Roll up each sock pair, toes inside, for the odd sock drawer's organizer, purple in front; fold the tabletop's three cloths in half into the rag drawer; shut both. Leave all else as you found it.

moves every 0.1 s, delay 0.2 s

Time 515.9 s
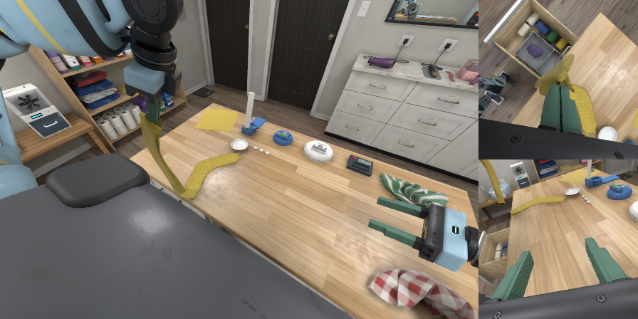C547 R581592296430534563567500574068e599612197 L451556333463593503508500600001e396513318 E532547

hold
hold
hold
hold
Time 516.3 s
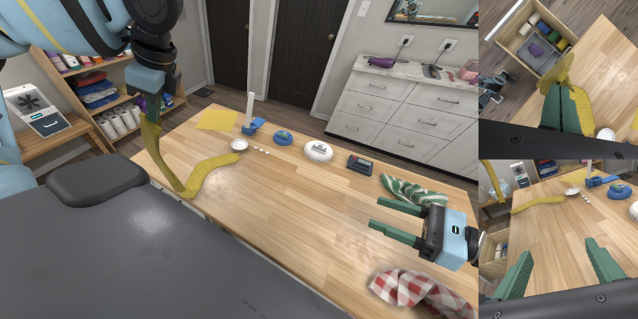C547 R580592296430534563567500574068e598612197 L451556333463593503507500600001e395513318 E532547

hold
hold
hold
hold
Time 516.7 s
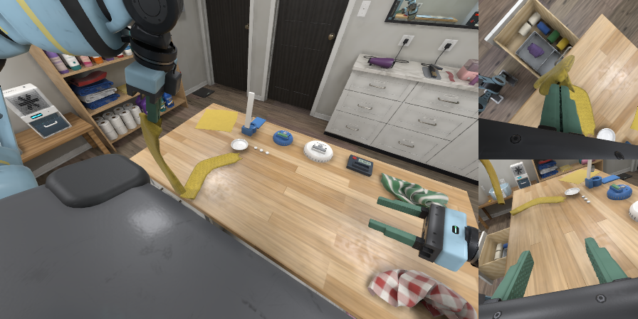C547 R580592296430534563567500574068e598612197 L451556333463593503507500600001e395513318 E532547

hold
hold
hold
hold
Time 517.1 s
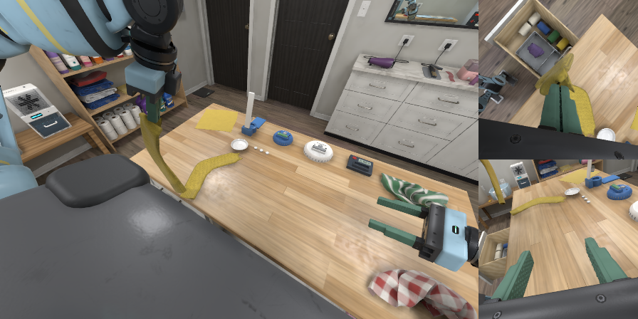C547 R580592296430534563567500574068e598612197 L451556333463593503507500600001e395513318 E532547

hold
hold
hold
hold
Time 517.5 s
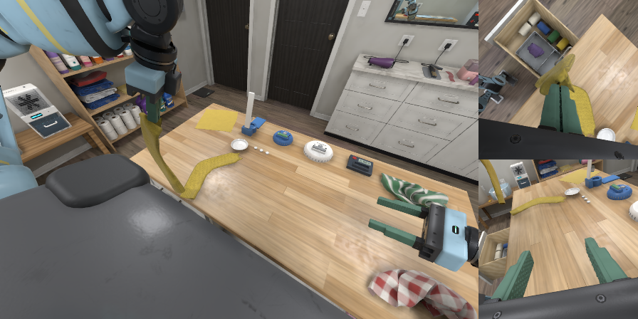C547 R580592296430534563567500574068e598612197 L451556333463593503507500600001e395513318 E532547

hold
hold
hold
hold
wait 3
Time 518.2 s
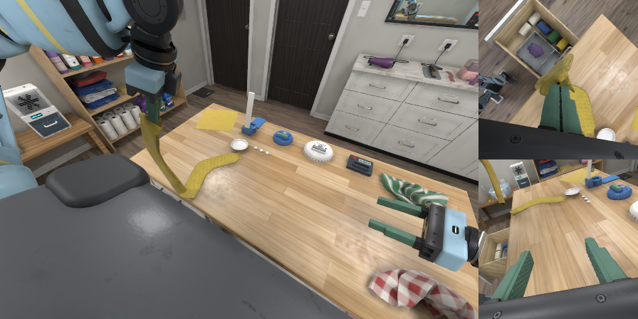C547 R580592296430534563567500574068e598612197 L451556333463593503507500600001e395513318 E532547

hold
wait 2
L500503500
L500506501
L500511502
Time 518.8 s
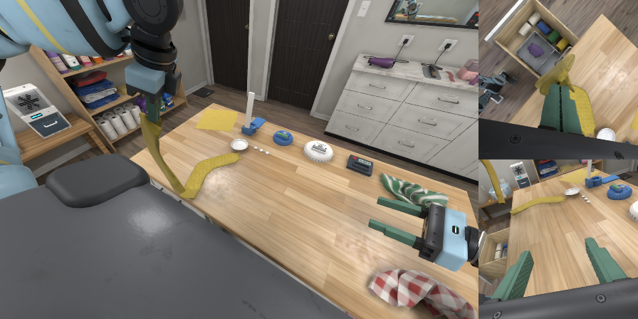C547 R580592296430534563567500574068e598612197 L451556333463593503507500600001e395513318 E532547

L500514502
L500516502
L500517503
L501515505
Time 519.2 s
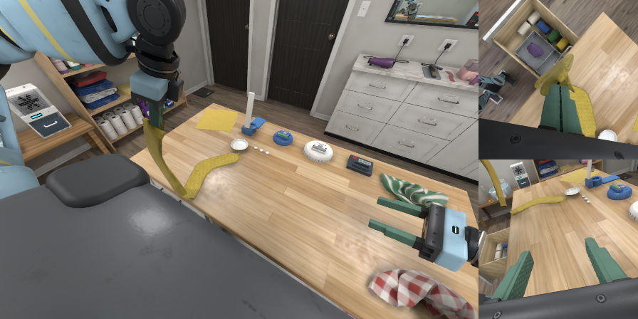C547 R580592296430534563567500574068e598612197 L451561334463593503507500600001e395516319 E532547

L502513507
L503512507
L503511508
L504510509499501500500
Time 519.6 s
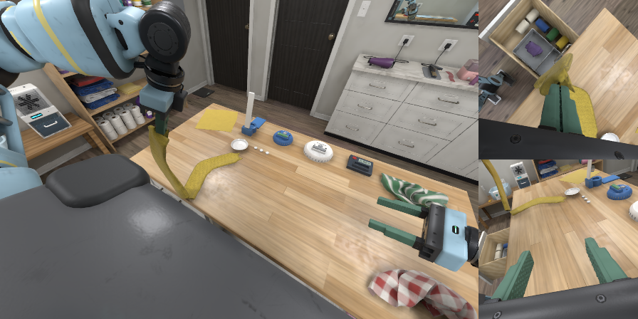C547 R580592296430534563567500574068e598612197 L451567336463593503507500600001e396518320 E532547

L505511510498502499500
L505511511498502499500
L506511511497503499500
L506512512497504499500
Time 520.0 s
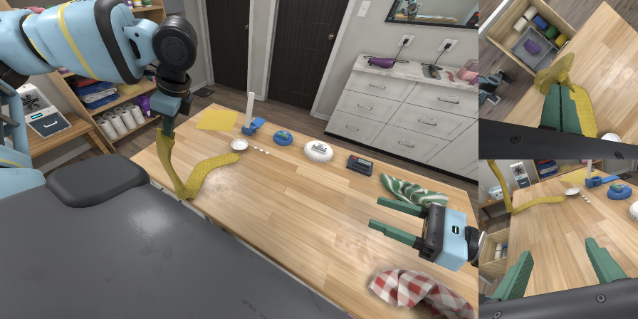C547 R580592296430534563567500574068e598612197 L453572340463593502509502600001e398519322 E532547

L506512512497504499500
L506512512497505499500
L506512512497505498500
L507513513497506498500
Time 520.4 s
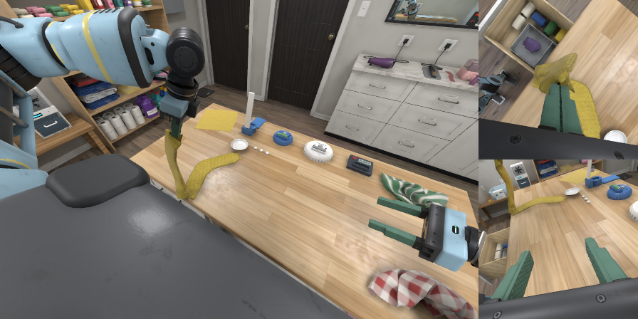C547 R580592296430534563567500574068e598612197 L455577345464593499514506599001e400520324 E532547

L507513513497508497500
L507514513497509497500
L507514514497509497500
L507514514497509497500
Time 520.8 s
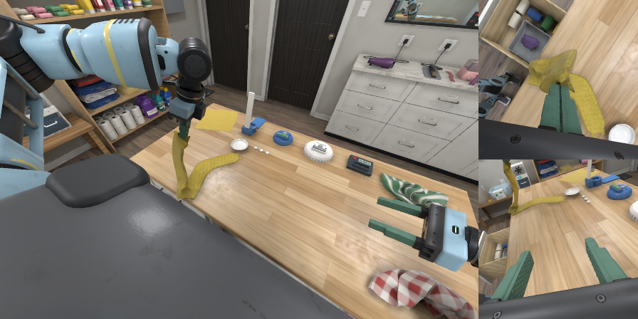C547 R580592296430534563567500574068e598612197 L458582350467594498524510597001e403521326 E532547

L507514513497510496500
L507514513497511496500
L508514513496513496500
L509514513496515496500e507502504
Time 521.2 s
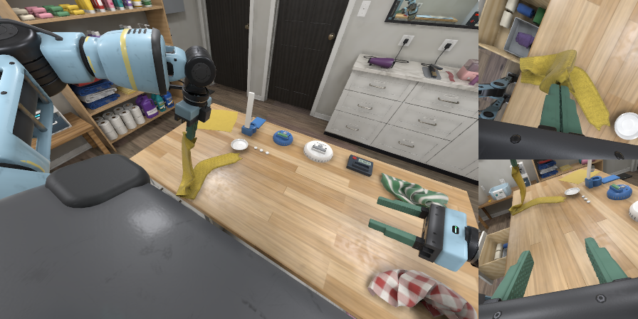C547 R580592296430534563567500574068e598612197 L461589357472596498540514591001e407524329 E532547

L509514513496516496500
L508513512496515496500
L507512511496514496500
L506508509497511497500
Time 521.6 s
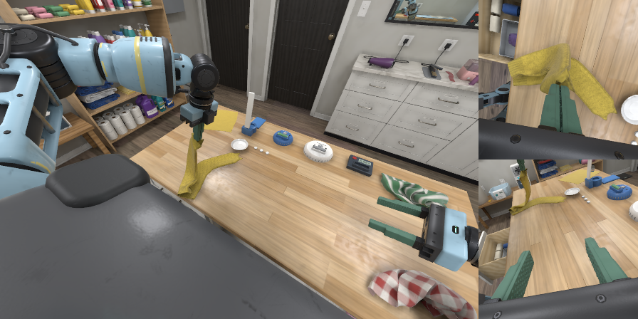C547 R581592296430534563567500574068e598612197 L465596363477597497560517579001e410526331 E532547

L505506505498507498500
L503503502499503499500
hold
hold
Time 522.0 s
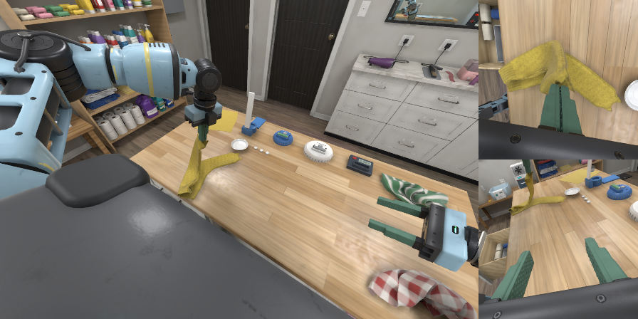C547 R581592296430534563567500574068e598612197 L467599366480598496570517569001e412527332 E532547

L499500500
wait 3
L502501500499501499500
L505503501499503499500
L510507501498505498500
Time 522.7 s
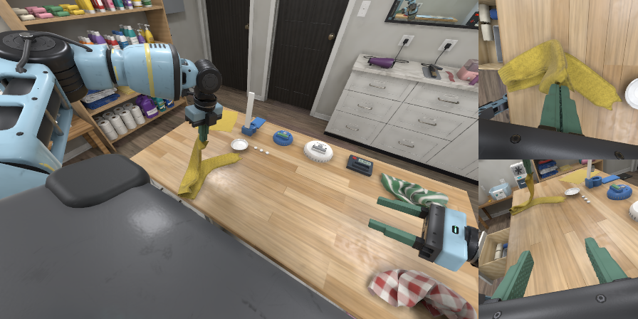C547 R581592296430534563567500574068e598612197 L468599366481598495571517568001e412528332 E532547

L513509501497506497500
L515511501496506496500
L516511501496507495500
L517512501496507495500
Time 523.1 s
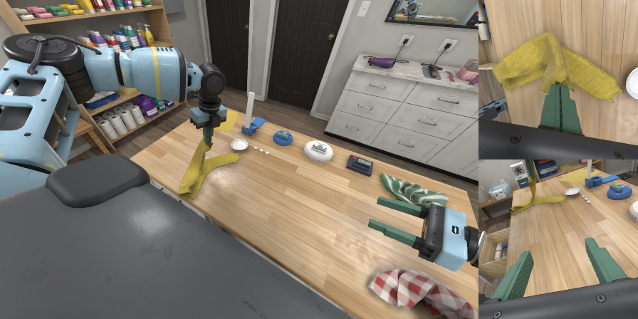C547 R580592296430534563567500574068e598612197 L472602366484598493576517562001e415529333 E532547

L516511501497507496500
L516512501497507496500e512504504
L515512502498506496500e513503504
L512512504500504497500
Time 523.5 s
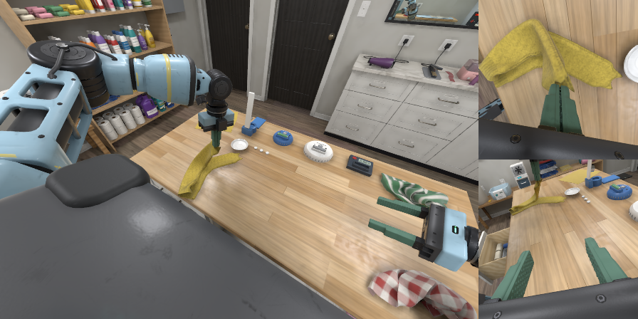C547 R580592296430534563567500574068e598612197 L479607366489599489583515553001e419532336 E532547

L511512504501503498500
L511513505501503498500
L511513505501502499500
L511513506501502499500
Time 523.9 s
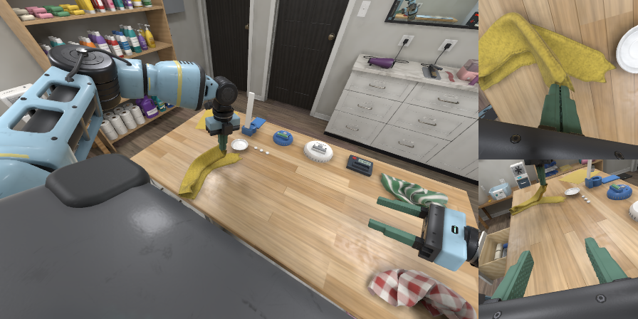C547 R581592296430534563567500574068e599612197 L485614368493599489588512547001e426535338 E532547

L510513506502502499500
L510513505502502498500
L509513506502502498500
L508513506503501498500
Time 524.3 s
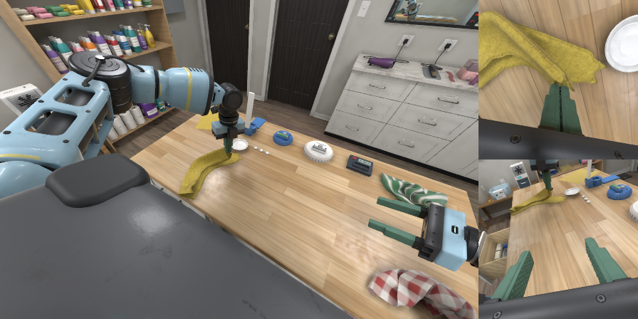C547 R581592296430534563567500574068e598612197 L490620371494599491589509545001e430538339 E532547

L508512506503500498500
L507512507503500498500
L507512507504501498500
L507512506503500498500
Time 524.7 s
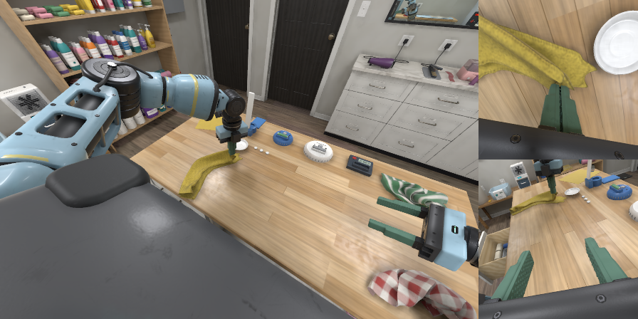C547 R581592296430534563567500574068e598612197 L493625374497600495590505544001e433541339 E532547

L506510506503500498500e506502501
L504508505
L503505503502500499500
hold
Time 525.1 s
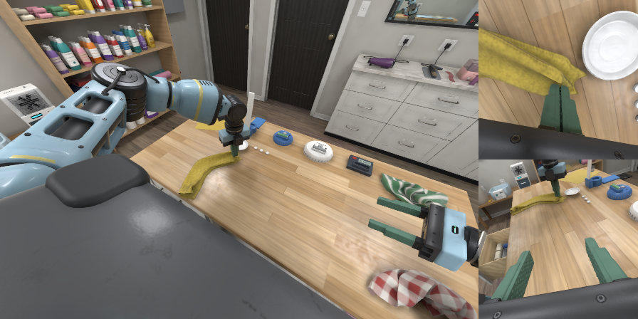C547 R580592296430534563567500574068e598612197 L496630376499600499590501544001e436542340 E532547

hold
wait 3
L501501501
L502502502500500500510
L504502502500500500508
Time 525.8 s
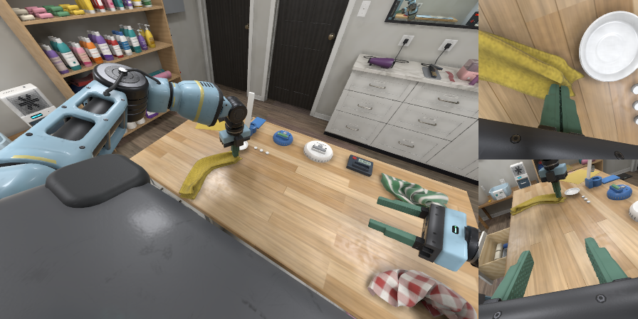C547 R581592296430534563567500574068e598612197 L496630376500600500590500544001e436543340 E532547

L504501502500500500516
hold
hold
hold
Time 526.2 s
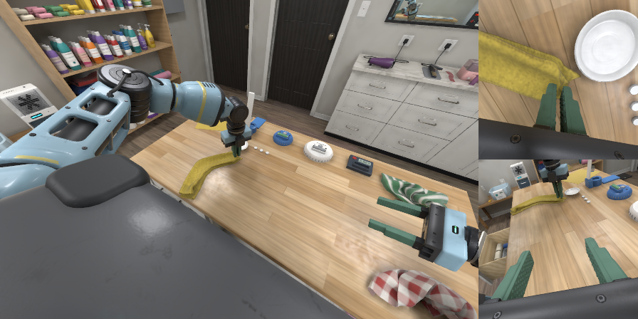C547 R581592296430534563567500574068e598612197 L497631377500600500590500544018e437543340 E532547

L500499500500500500506
L499497500
L498495500
L498496499
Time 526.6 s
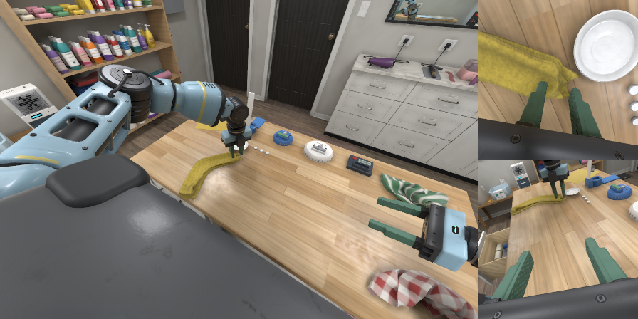C547 R581592296430534563567500574068e598612197 L497630377500600500590500544030e437543340 E532547

L498497499
hold
L500499500
hold
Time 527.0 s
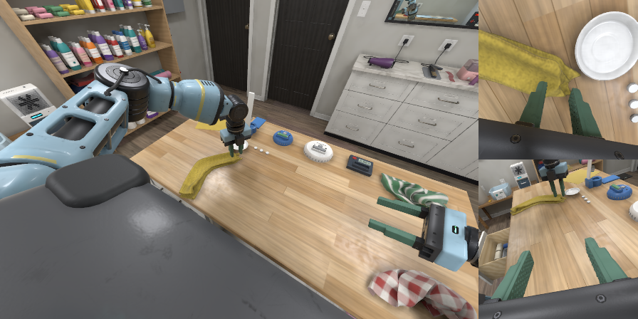C547 R581592296430534563567500574068e598612197 L497629377500600500590500544030e436542340 E532547

hold
L499503500500501500503
L499507501500502500500
L498510501500502500500
L499511501500502500500
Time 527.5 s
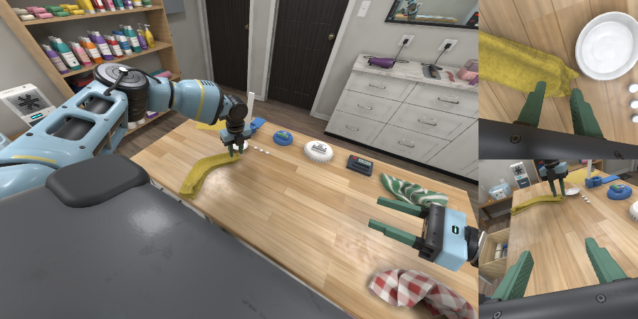C547 R581592296430534563567500574068e598612197 L496630377500600500590500543033e436543340 E532547

L499511501
L500509501
L500506500
L500503500
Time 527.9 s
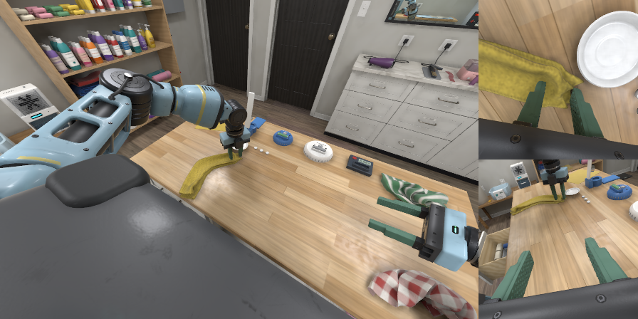C547 R581592296430534563567500574068e598612197 L496635377500600500591500541033e437546340 E532547

hold
L500502500500501500490
L500502501500501500490
L499502501500500500490
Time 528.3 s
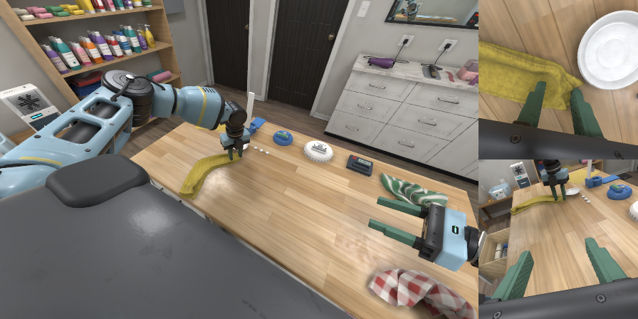C547 R581592296430534563567500574068e598612197 L496635377500600500591500541028e437546340 E532547

L499502501
L499502502500500499491
hold
L499502501500500500495
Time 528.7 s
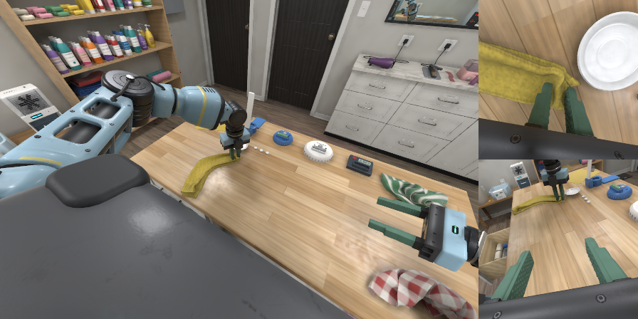C547 R581592296430534563567500574068e598612197 L496635378500600500591500540008e437546340 E532547

L499502502
hold
hold
hold
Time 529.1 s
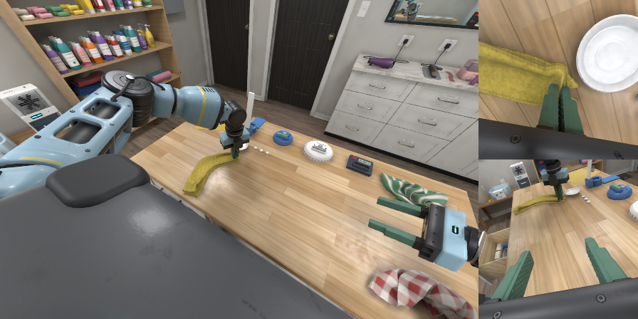C547 R581592296430534563567500574068e598612197 L496635378500600500591500540003e437546340 E532547

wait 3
L499501500501500498500
L499499500502500496500
L499496500503500493500
L499494499504500491500e479493497
L498492498505500489500
